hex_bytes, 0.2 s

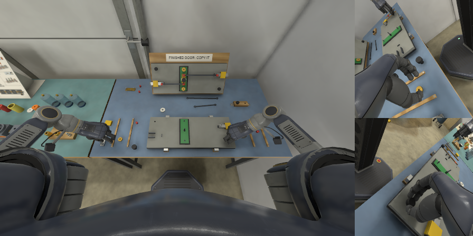R 293 631 220, -2 100 -1, -97 -2 -26, 15, tips 15 32 124, 24 61 125, 6 62 125, -10 43 56, -22 41 51. L -359 584 204, 0 100 0, -100 0 0, 32, tips 15 -24 124, 24 -70 125, 6 -70 125, -10 -40 66, -22 -39 60. Base. Head 0 60. Camera 692, 0 87 50, 100 0 0

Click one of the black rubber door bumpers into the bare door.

800800817800800800FF8800800800800800800800800800800800800800800800800800800800800800AAF800800800800800800800800800800800800800800800800800800800800
